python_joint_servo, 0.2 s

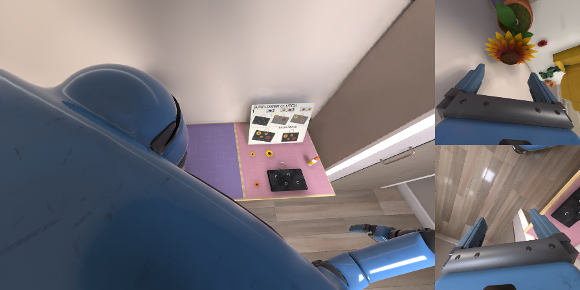R joints 26 18 94 0 -112 -26, 488 -416 236, 0 0 -100, 0 100 0, 94. L joints 72 22 89 -18 -75 28, 201 817 301, -11 64 -76, -98 -19 -1, 94. Torso joints 845. Base. Head 45 60. Camera 77 47 954, 35 35 -87, 71 -71 0
right.servo_j([0.455, 0.311, 1.641, -0.001, -1.953, -0.456])
right.gripper.move(0.094)
left.servo_j([1.262, 0.391, 1.558, -0.318, -1.314, 0.480])
left.gripper.move(0.094)
torso.move(0.845)
base.move(0.000, 0.000, 0.000)
head.move(0.787, 1.046)

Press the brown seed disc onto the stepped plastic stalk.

left.servo_j([1.200, 0.373, 1.694, -0.367, -1.505, 0.549])
